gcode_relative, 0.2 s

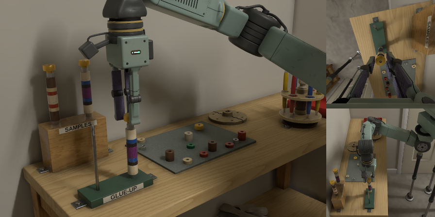R 680 135 154, 0 0 -100, 82 -58 0, 29. Camera 314 702 374, 44 -85 -30, -89 -45 -2

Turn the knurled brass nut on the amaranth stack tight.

G91 G1 X0.0 Y0.0 Z0.0 A0.0 B0.0 C-0.2 S0.0
